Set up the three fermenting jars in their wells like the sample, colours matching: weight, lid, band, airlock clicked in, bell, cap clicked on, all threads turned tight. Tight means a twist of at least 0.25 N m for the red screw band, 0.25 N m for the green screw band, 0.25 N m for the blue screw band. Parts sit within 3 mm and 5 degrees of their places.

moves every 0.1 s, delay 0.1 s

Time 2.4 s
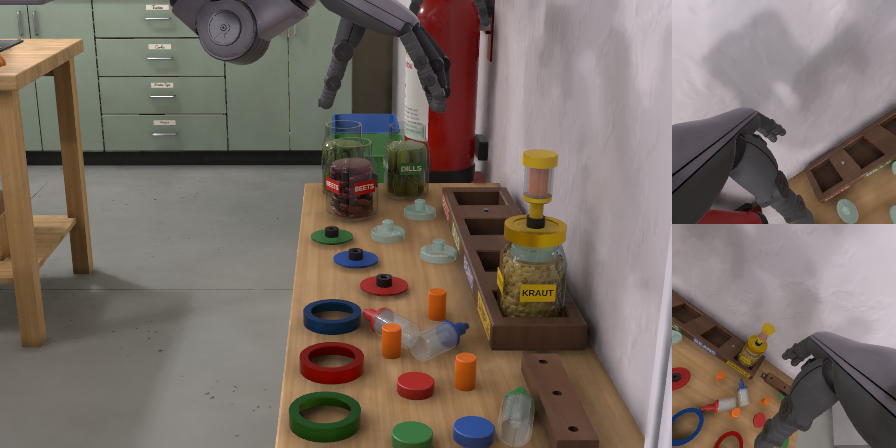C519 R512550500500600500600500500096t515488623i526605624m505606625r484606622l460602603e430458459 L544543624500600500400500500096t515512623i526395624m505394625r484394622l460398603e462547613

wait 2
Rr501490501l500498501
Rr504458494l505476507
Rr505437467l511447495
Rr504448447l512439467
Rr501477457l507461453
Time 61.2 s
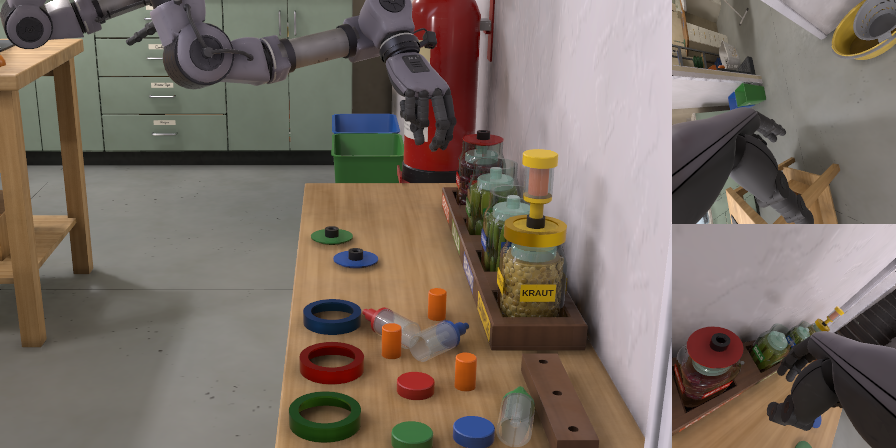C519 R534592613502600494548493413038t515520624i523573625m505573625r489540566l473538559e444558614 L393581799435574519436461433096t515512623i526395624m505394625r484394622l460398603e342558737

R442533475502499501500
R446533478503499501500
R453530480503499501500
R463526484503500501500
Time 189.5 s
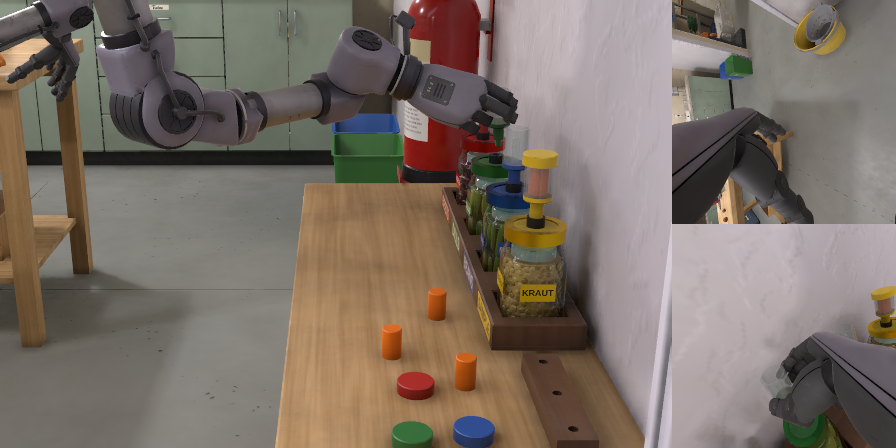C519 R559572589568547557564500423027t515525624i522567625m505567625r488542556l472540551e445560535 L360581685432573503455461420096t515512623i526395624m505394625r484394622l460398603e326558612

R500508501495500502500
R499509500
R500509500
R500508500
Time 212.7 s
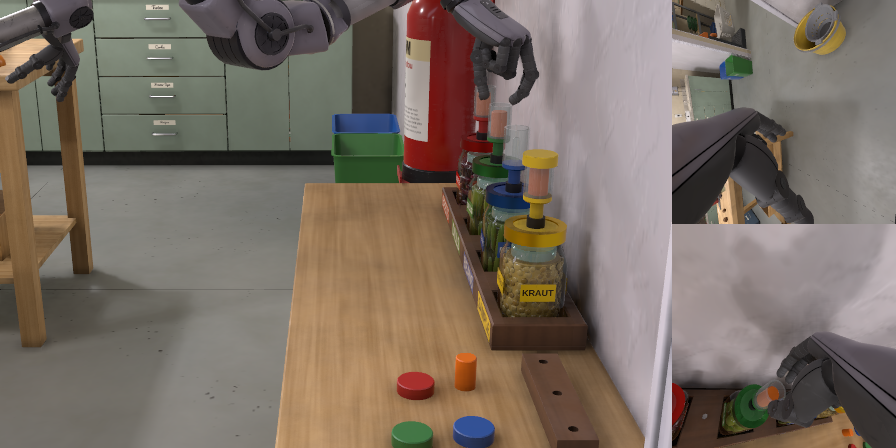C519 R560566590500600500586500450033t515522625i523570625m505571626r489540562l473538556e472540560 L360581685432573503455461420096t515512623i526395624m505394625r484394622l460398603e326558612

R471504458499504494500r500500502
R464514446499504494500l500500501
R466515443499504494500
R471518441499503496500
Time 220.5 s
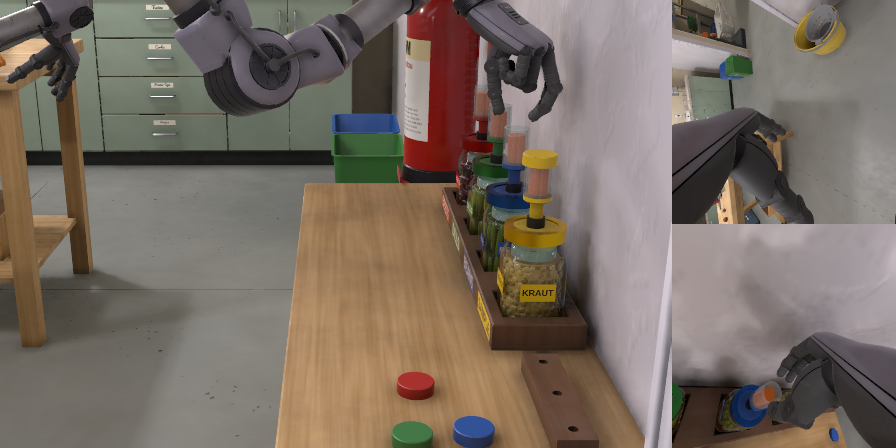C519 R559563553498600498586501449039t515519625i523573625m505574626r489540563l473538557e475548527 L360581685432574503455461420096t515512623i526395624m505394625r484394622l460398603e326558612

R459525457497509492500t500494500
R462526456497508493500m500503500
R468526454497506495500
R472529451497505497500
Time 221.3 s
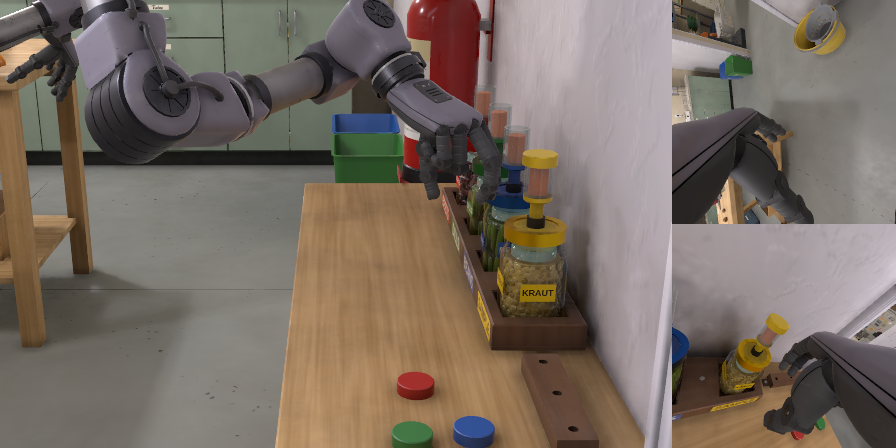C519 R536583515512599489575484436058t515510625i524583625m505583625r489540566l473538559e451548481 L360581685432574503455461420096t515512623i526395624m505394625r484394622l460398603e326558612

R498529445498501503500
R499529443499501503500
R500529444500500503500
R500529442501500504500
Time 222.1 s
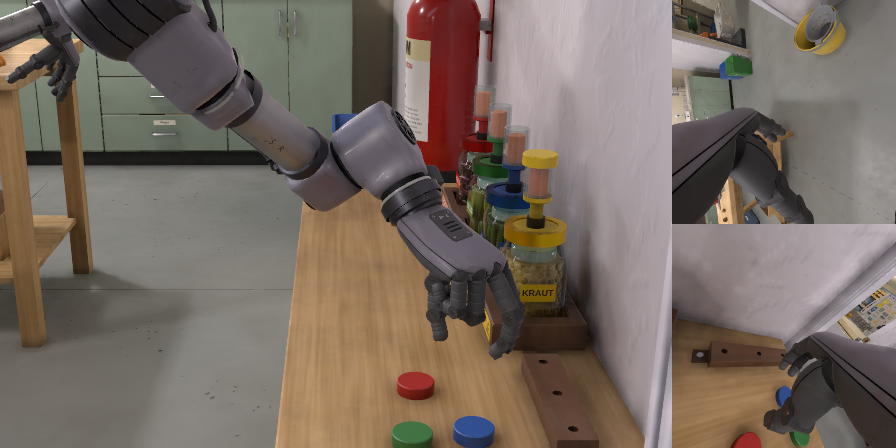C519 R535607470504599489575490435058t515510625i524583625m505583625r489540566l473538559e456517452 L360581685432574503455461420096t515512623i526395624m505394625r484394622l460398603e326558612

R499518471507499502500
R499512481505499501500
R500506492
hold
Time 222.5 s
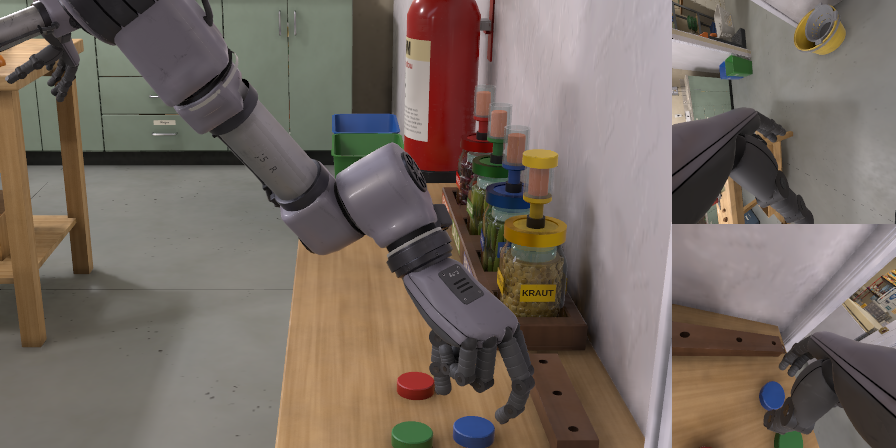C519 R535615454500600500577500436058t515510625i524583625m505583625r489540566l473538559e455515451 L360581685432574503455461420096t515512623i526395624m505394625r484394622l460398603e326558612

R501500501500500500500
hold
hold
R500510500t500502500i500498500m500498500
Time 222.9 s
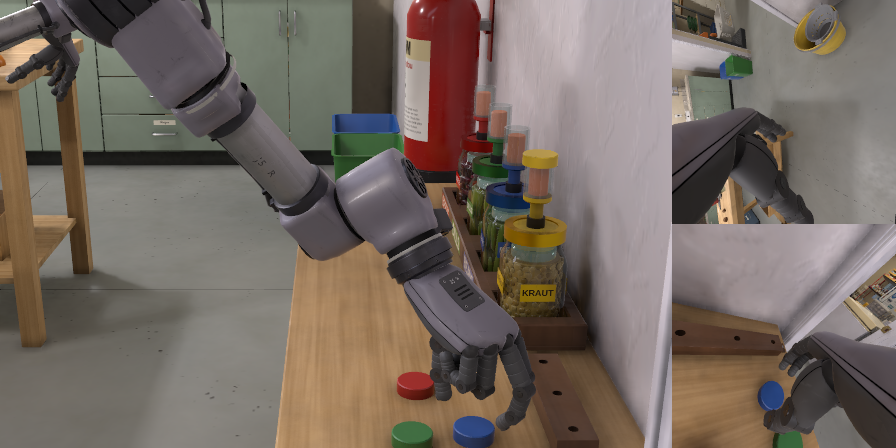C519 R535616454500600500577500436058t515510625i524583625m505583625r489540566l473538559e455515451 L360581685432573503455461420096t515512623i526395624m505394625r484394622l460398603e326558612

R500519500t500506500i499495500m500495500
R498520501t500509500i499491500m500492500
R500511501t500511500i499490500m500490500
R501505500t500511500i499489500m500489500
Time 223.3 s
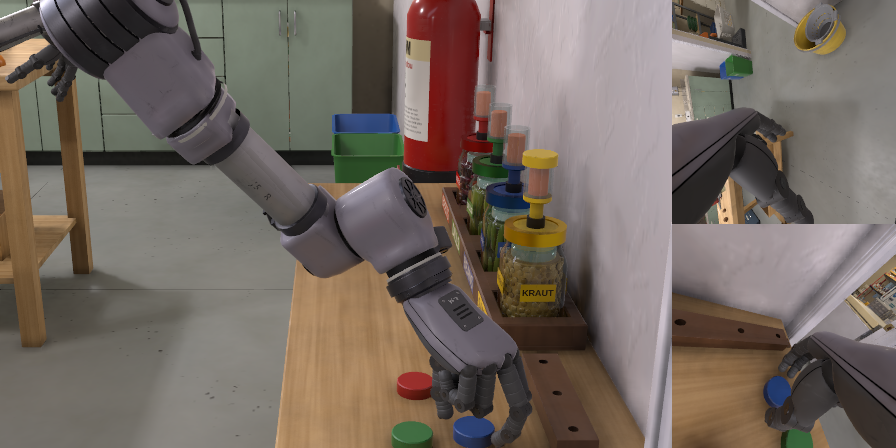C519 R534622454500600500577500436049t515515625i523579625m505579625r489540566l473538559e452523455 L360581685432573503455461420096t515512623i526395624m505394625r484394622l460398603e326558612

R500501500t500511500i499489500m500489500
Rt501504499i500499500m500499500
Rt502512497i500498499m500497498r500501498l500500498
Rt502521494i500494497m500494496r500500497
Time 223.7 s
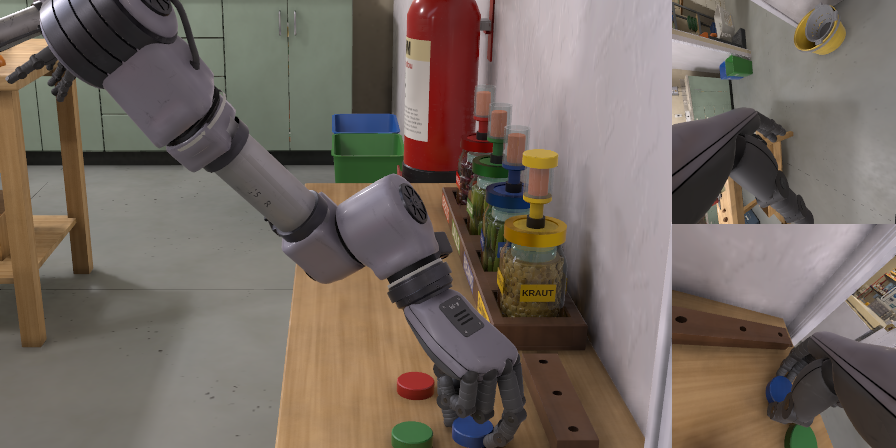C519 R535623454500600500577500436035t514520625i522569626m505570626r489540566l473538559e452525456 L360581685432574503455461420096t515512623i526395624m505394625r484394622l460398603e326558612

R500499500i499492497m500491496l500500497
R500489500t501517496i499490498m500489497r500500497
R501478503500501500500t501513497i499492499m500491498r500500497l500500498
R502470518500503500500l500500498
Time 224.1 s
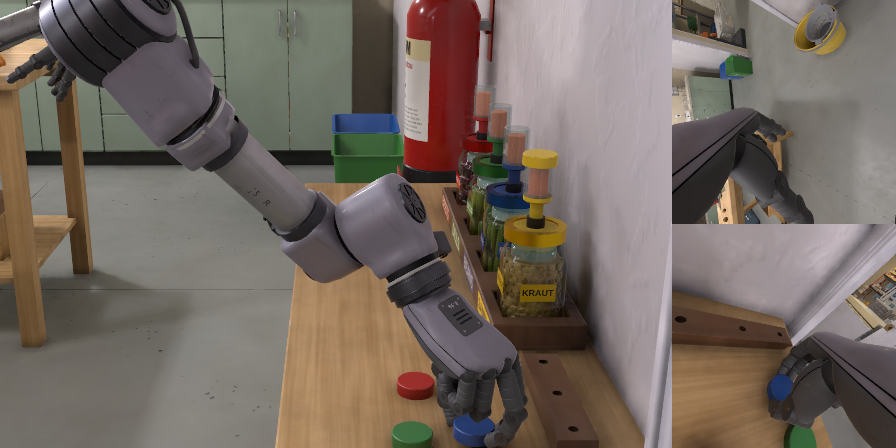C519 R535622454500600500577500436033t515524624i523571625m505572625r489540563l473538556e452523454 L360581685432573503455461420096t515512623i526395624m505394625r484394622l460398603e326558612

R503467537500505500500t501516496i499491498m500490497r500500497l500500498
R503468552500505500500t501519496i499490498m500489497l500501498
R503470557499505501500t501521495i499489498r500501497l500501498
R502471560500504501500l500501498
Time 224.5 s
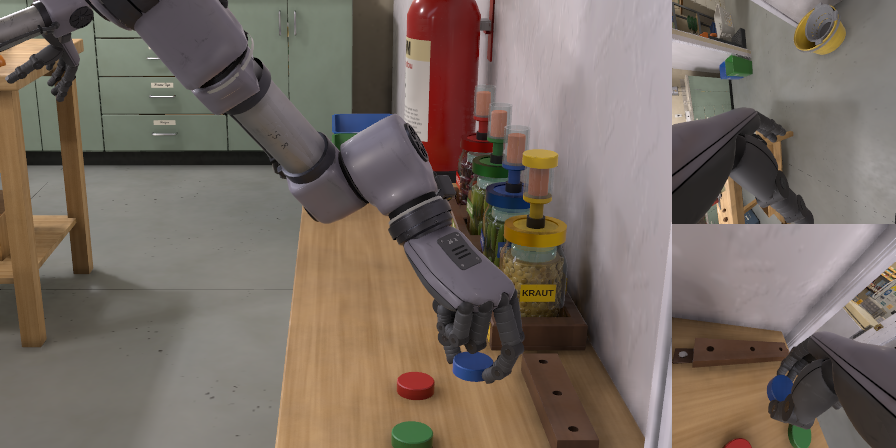C519 R535610464501600500573499432033t515523624i523570625m505571625r489540559l473538554e460511451 L360581685432573503455461420096t515512623i526395624m505394625r484394622l460398603e326558612

R502470560t502521494l500501498
R502469557500501500500i499490497m500489496r500501499
R502469556
R502467557
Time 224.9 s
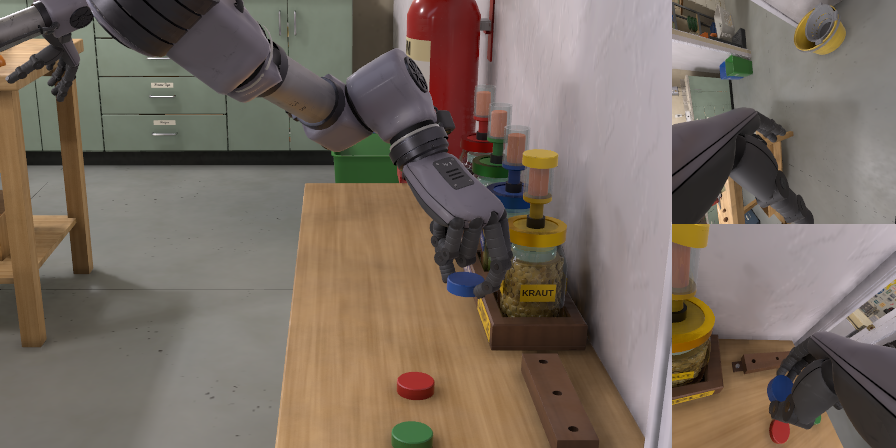C519 R536596491500600499570499429033t513523624i522569625m505571625r488541557l472539551e461520456 L360581684432573503455461420096t515512623i526395624m505394625r484394622l460398603e326558612

R503466555500499500500t503521495r500501499l500501500
R506464555501498500500
R510465555501498500500
R517468552500497500500
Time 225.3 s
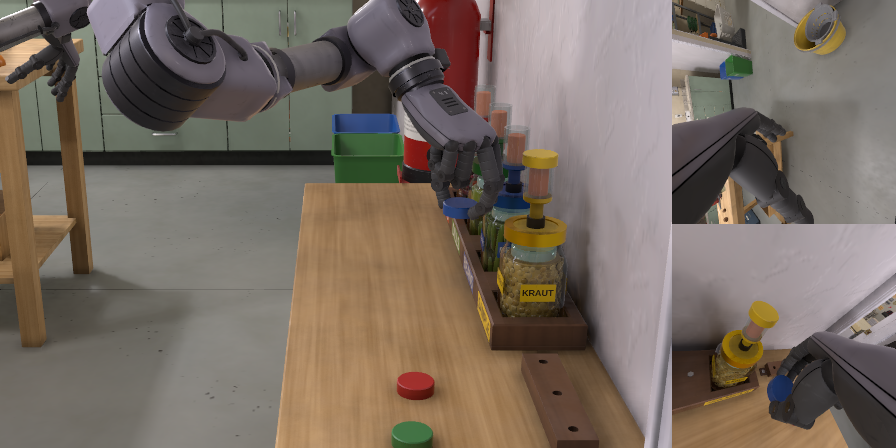C519 R537583511501600499570499429033t514523624i522569625m505571625r488542556l472540551e460540475 L360581684432573503455461420096t515512623i526395624m505394625r484394622l460398603e326558612

R523469553500496500500
R529473550500496500500
R533478547500497500500
R533486543500497500500
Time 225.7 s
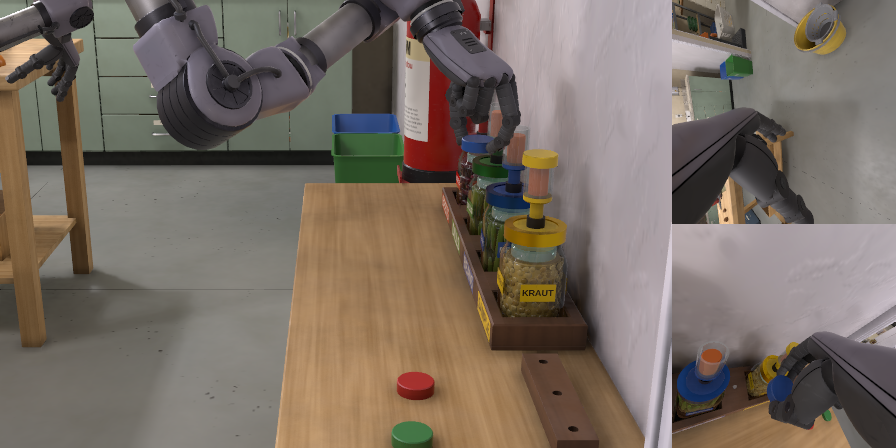C519 R545570533500600500574500432033t514522624i522569625m505571625r488543556l472540551e467551506 L360581685432573503455461420096t515512623i526395624m505394625r484394622l460398603e326558612

R529493538
R521499527500498499500
R514501517
R507502507
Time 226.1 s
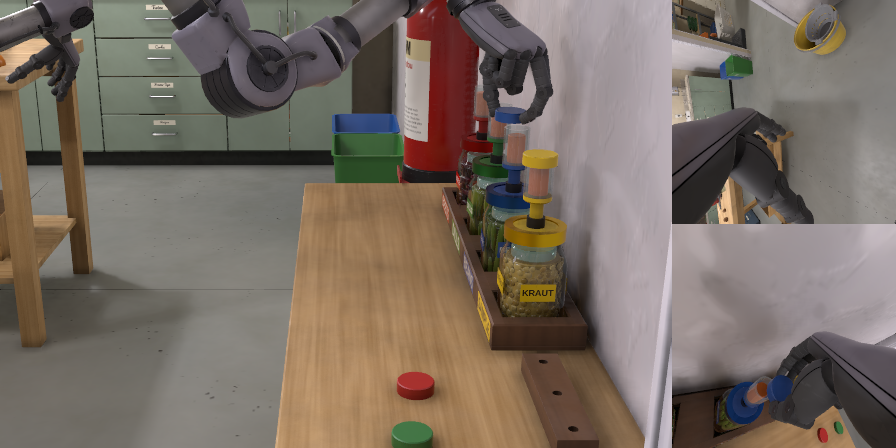C519 R558564550500600500576501435033t514522624i522569625m505571625r488543556l472540551e475549529 L360581685432573503455461420096t515512623i526395624m505394625r484394622l460398603e326558612

R502501502500500500500t502515497i500494499m500492498l500500499
hold
hold
R501504501499500499500
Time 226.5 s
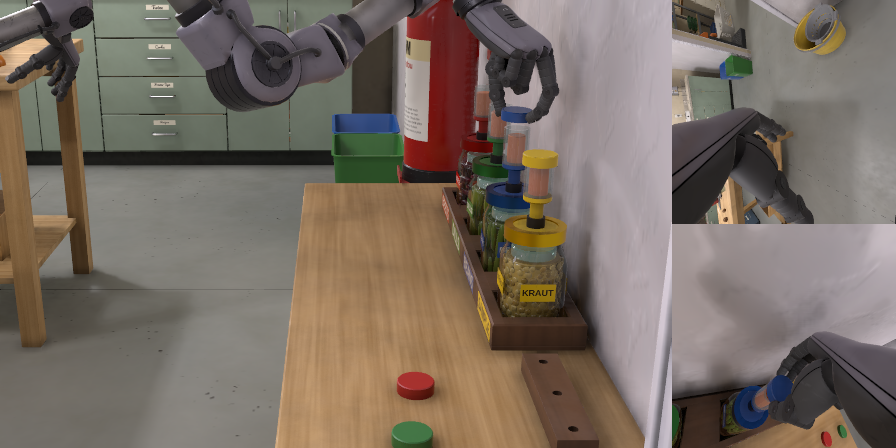C519 R560565553500600500577500436033t514522624i523570625m505571625r488543556l472540550e475548531 L360581685432573503455461420096t515512623i526395624m505394625r484394622l460398603e326558612

R502508502498500500500
R501509502
R500508501
R500508500
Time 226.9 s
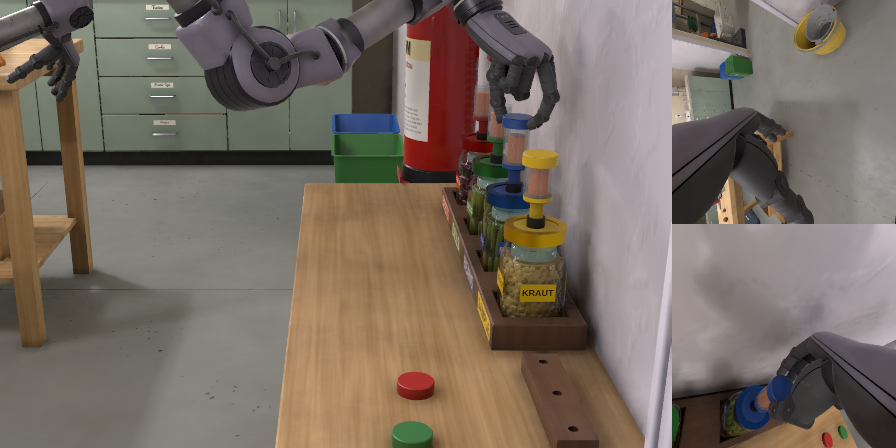C519 R561567554500600499577499436033t514522624i523570625m505571625r488543556l472540550e475548533 L360581685432573503455461420096t515512623i526395624m505394625r484394622l460398603e326558612

R500507500
R500504500
hold
R500501500
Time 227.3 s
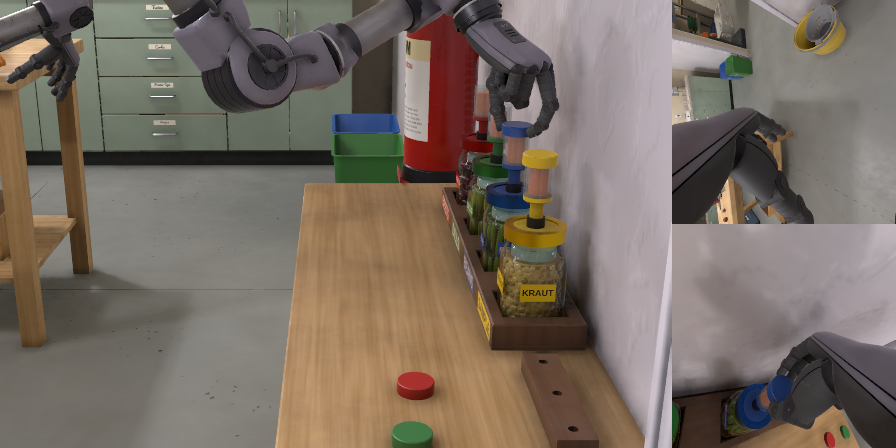C519 R561570554500600498577499436033t514522624i523570625m505571625r488543556l472540550e474549532 L360581685432573503455461420096t515512623i526395624m505394625r484394622l460398603e326558612

hold
Rt502519496i499491498m500490497l500500501
R499503500t504532490i499485496m500484494r500500501
R498506500t506546479i498477492m500477490
R497508500500500501500t507550474i498474490m500474488
R496510499499500502500
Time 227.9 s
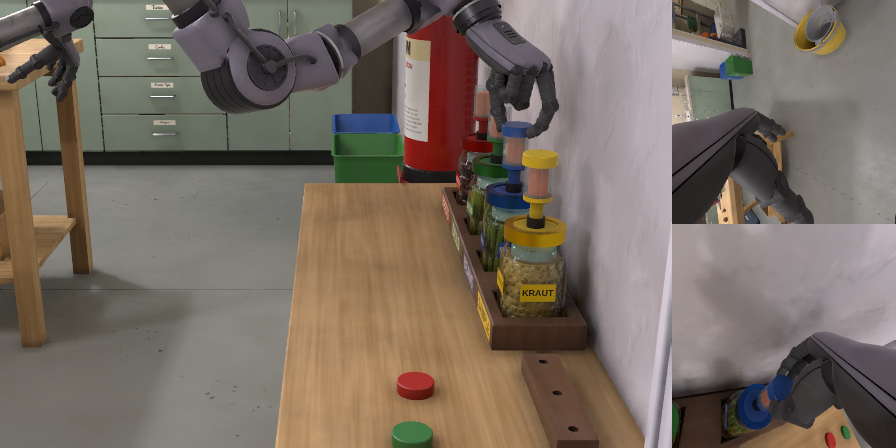C519 R561570554501600499577499436031t514524624i522569625m505571625r488543556l472540551e474549532 L361581685432574503455461420096t515512623i526395624m505394625r484394622l460398603e326558612

R495512499499500503500r500500499
R495514499
hold
hold
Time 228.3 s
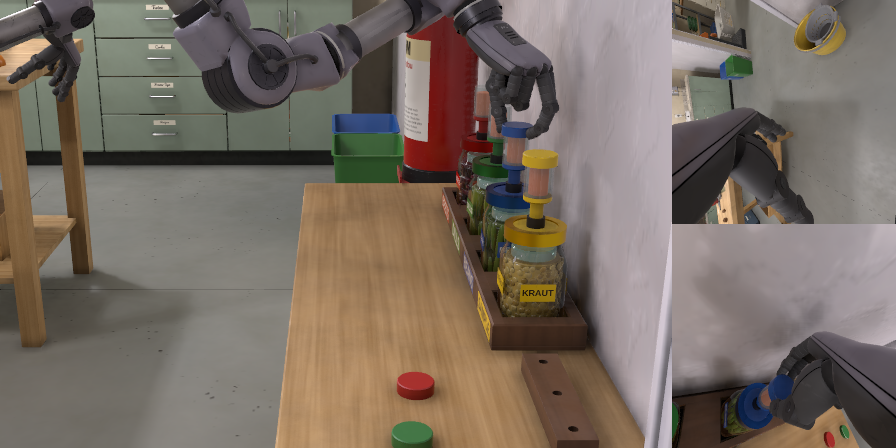C519 R561571554500600498577499436031t513524624i522568625m505571624r488543556l472540551e474549532 L361582685432574503455461420096t515512623i526395624m505394625r484394622l460398603e326558612

R496509499
R497505499500500500500
R499502500501500499500
R500499500
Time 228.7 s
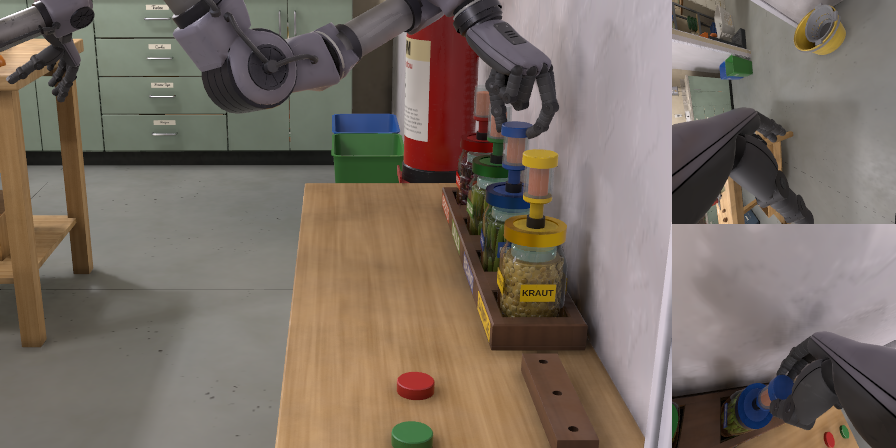C519 R560570554500600498577499436031t513524624i522568625m505571625r488543556l472540551e474549532 L361582685432574503455461420096t515512623i526395624m505394625r484394622l460398603e326558612

R501498500
R501498500500500499500
Rt507544480i498479493m500478491r500501500l500500499
Rt506537485i499483495m500481493
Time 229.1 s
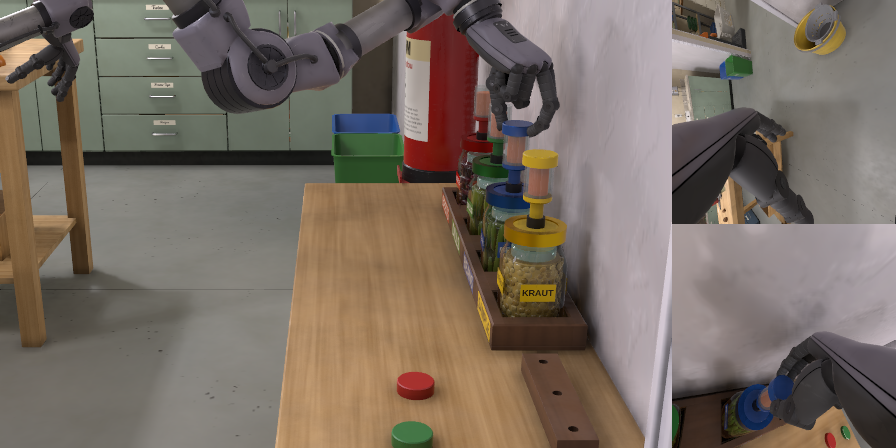C519 R561570554501600499577498436031t513524624i522568625m505571625r488543555l472540551e474549532 L360581685432573503455461420096t515512623i526395624m505394625r484394622l460398603e326558612

hold
hold
R500495500
R500491500
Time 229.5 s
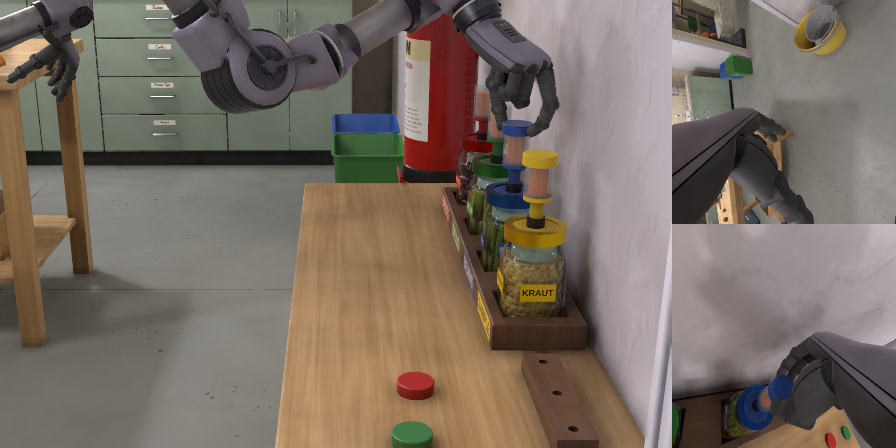C519 R561570554501600499577498436031t513524624i522569625m505571625r488544555l472540550e474549532 L360581685432573503455461420096t515512623i526395624m505394625r484394622l460398603e326558612

R501490500
R500493500t506536486
R500495500
hold
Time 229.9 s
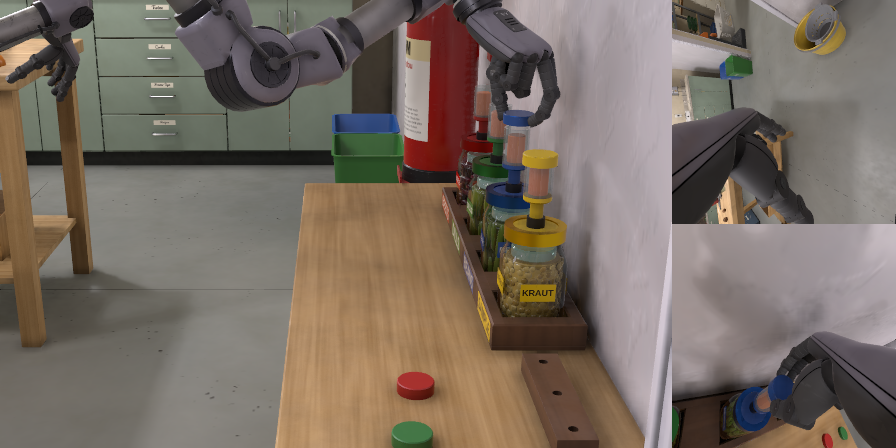C519 R561566554501600499577498436031t513524624i522569625m505571625r488544555l472540550e475548532 L360581685432573503455461420096t515512623i526395624m505394625r484394622l460398603e326558612

hold
hold
R500503500499500500500
R499505500498500500500
R499507500
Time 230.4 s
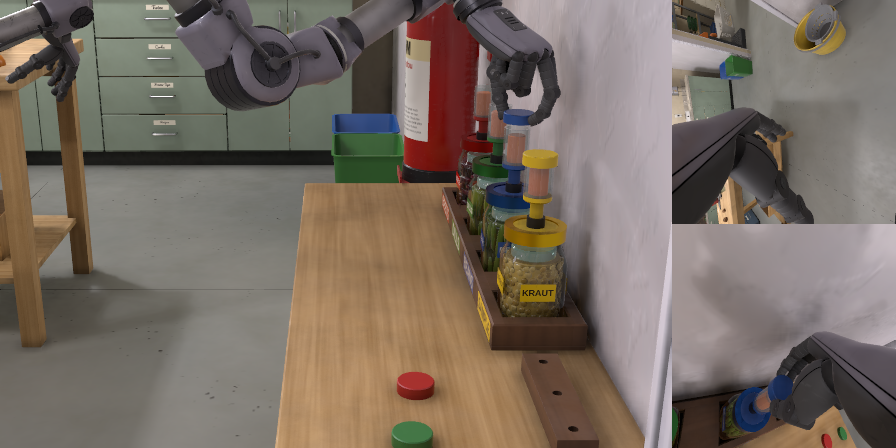C519 R561566554501600498577498436031t513524624i522569625m505571625r488544555l472540550e475548533 L360581685432573503455461420096t515512623i526395624m505394625r484394622l460398603e326558612

R499508500
R500508500
R500507500
R500505500
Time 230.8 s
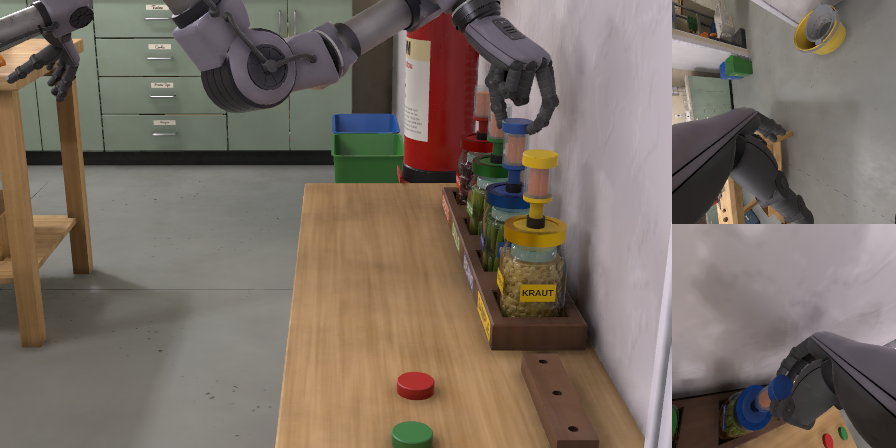C519 R561569554501600497577497436031t513524624i522569625m505571625r488544555l472540550e474549533 L360581685432573503455461420096t515512623i526395624m505394625r484394622l460398603e326558612

R500502500500500499500
hold
hold
Rt504528491i499486496m500485494
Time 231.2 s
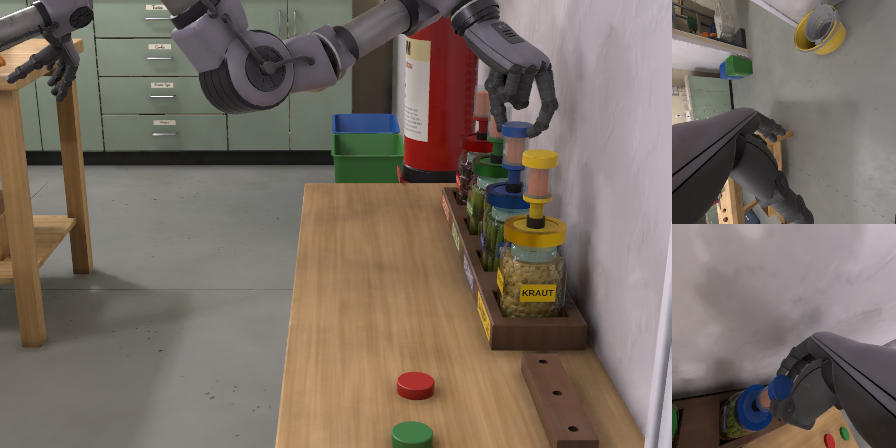C519 R561570554502600497576496436032t513523624i522569625m505571625r488544555l472540550e473549533 L360581685432573503455461420096t515512623i526395624m505394625r484394622l460398603e326558612

Rt501510498i500495499m500495499
Rt500499500i500501500m500501500
hold
Ri500501500m500501500
R500500500t500500499i500501500m500501500
R499497499500500501500t500498500i500503500m500503500
R499494499501500501500t501493500i501507500m500507500r500499503l500499503
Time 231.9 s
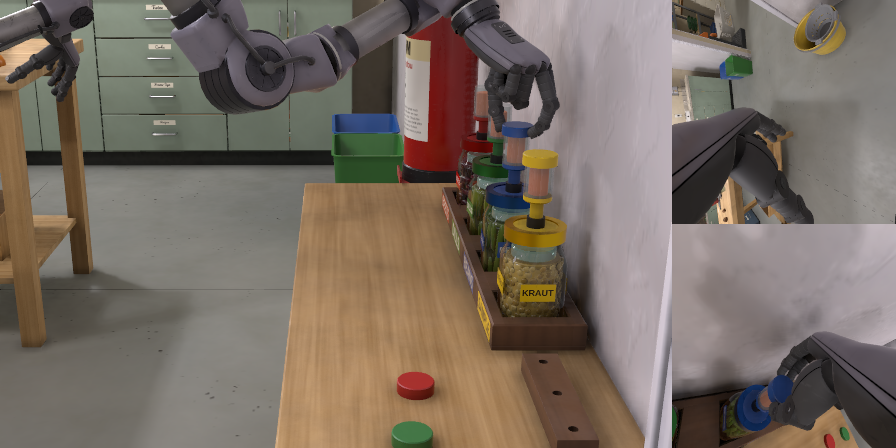C519 R561570554502600497576496436036t513521624i523571625m505573625r488544555l472540550e473549533 L360581685432573503455461420096t515512623i526395624m505394625r484394622l460398603e326558612

R500492499t502492500i501508500m500507500r500499505l501498505
R500493499502500501500t501496500i500505500m500504500r500499505l501497506
R499492498i500501500m500499500r500499505l500498505
R499492498502500501500t500501501i500499500r500499505l500499504
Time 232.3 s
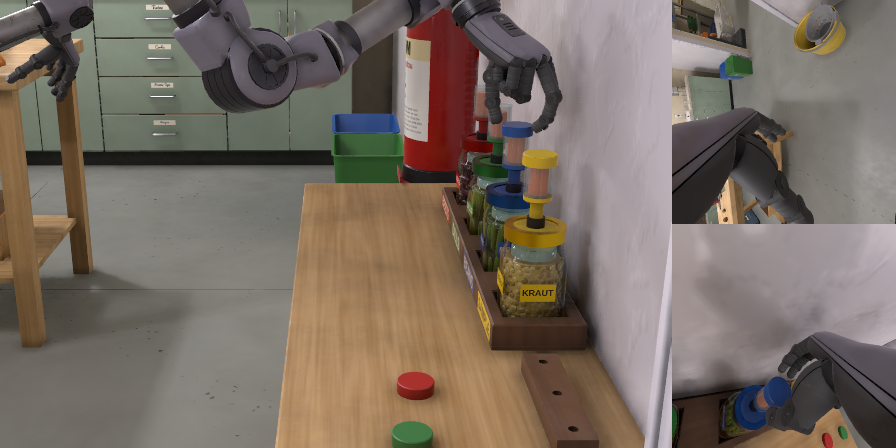C519 R560567553501600499577499436051t515514624i523579625m505580626r488542560l473538555e474549532 L360581685432573503455461420096t515512623i526395624m505394625r484394622l460398603e326558612

Rr500498504
R500498500r500498503
Rt500501500l500500501
hold
